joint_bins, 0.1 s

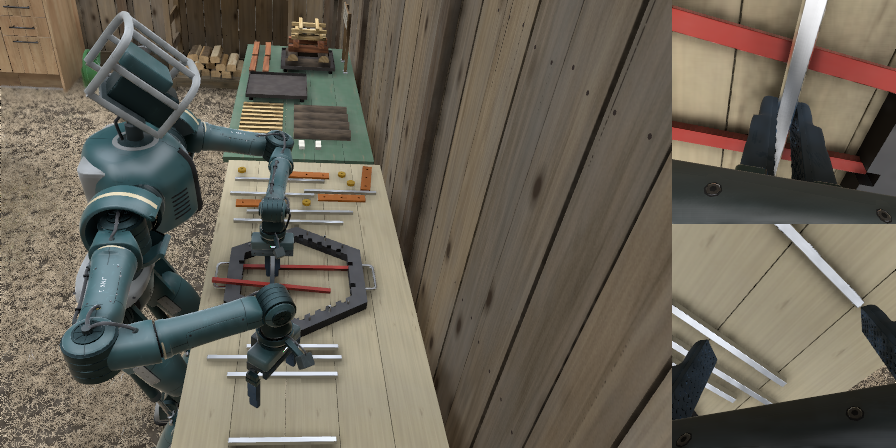R joints 94 88 -92 110 -89 93 -124, 364 -444 142, -1 0 -100, -56 -83 1, 110. L joints 76 17 -93 110 76 -88 5, 341 3 36, 0 0 -100, -100 -2 0, 12. Torso joints 378. Base. Camera 391 -1133 1037, 8 80 -59, 100 -5 7

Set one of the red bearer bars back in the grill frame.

128 129 128 129 128 128 128 255 130 129 130 130 130 126 129 0 128 128 128 128
